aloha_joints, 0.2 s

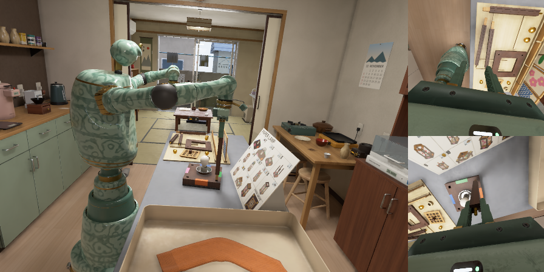R joints 114 48 -99 80 -119 119 9, 538 -327 1110, -1 1 -100, -30 -95 0, 19. L joints 120 77 -95 121 -121 128 70, 367 357 1122, 0 -1 -100, 94 -34 0, 42. Torso joints 342. Base. Camera 253 -1278 1405, 20 93 -30, 98 -19 7
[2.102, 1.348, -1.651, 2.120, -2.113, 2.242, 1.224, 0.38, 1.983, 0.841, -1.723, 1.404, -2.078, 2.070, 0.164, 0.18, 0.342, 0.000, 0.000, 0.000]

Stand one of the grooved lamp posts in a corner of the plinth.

[2.102, 1.348, -1.651, 2.121, -2.113, 2.242, 1.224, 0.38, 1.968, 0.843, -1.719, 1.404, -2.075, 2.058, 0.170, 0.00, 0.342, 0.000, 0.000, 0.000]
